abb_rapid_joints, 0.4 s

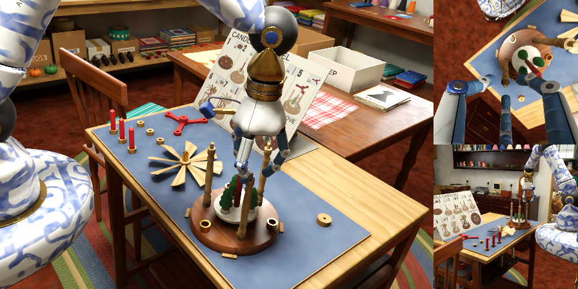R joints -6 27 -42 100 20 60 -73, 467 -200 205, 0 -1 -100, 86 50 -1, 40, tips 0 -28 146, 24 14 146, -24 14 146. Torso joints 518. Base. Camera 82 -640 606, 48 70 -52, 85 -52 9
MoveAbsJ [-6.3,27.2,-41.9,100.2,19.8,60.3,-72.6], vmax, fine, tool0;
g_MoveTo 40.0;
Set_thumb [0.0,-28.3,146.1];
Set_index [23.8,14.2,146.4];
Set_middle [-24.2,14.0,146.4];
Set_torso [518.5];
Set_base [0.0,0.0,0.0];

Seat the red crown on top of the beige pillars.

MoveAbsJ [-14.9,19.7,-43.0,98.0,13.7,67.8,-61.4], vmax, fine, tool0;
g_MoveTo 41.4;
Set_thumb [0.0,-28.8,146.0];
Set_index [24.6,14.7,146.4];
Set_middle [-24.9,14.6,146.4];
Set_base [0.0,-0.1,0.0];
